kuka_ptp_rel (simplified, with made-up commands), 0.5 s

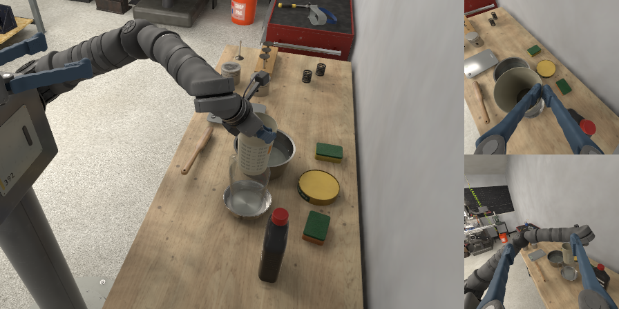R joints 94 39 -20 129 -116 86 14, 348 -56 1504, 49 87 -7, 87 -49 2, 124. L joints 120 6 -111 60 -138 117 48, 718 148 1230, 45 50 -74, 68 -73 -8, 2. Camera 736 -598 1845, -10 73 -68, 98 18 5

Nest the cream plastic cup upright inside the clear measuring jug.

R: PTP_REL {A1 0.06, A2 -0.02, A3 -0.02, A4 0.02, A5 -0.02, A6 0.02, A7 0.05}
L: PTP_REL {A1 -6.26, A2 -0.15, A3 -1.49, A4 2.68, A5 -2.81, A6 -0.22, A7 11.35}
L: GRIP(0.0)
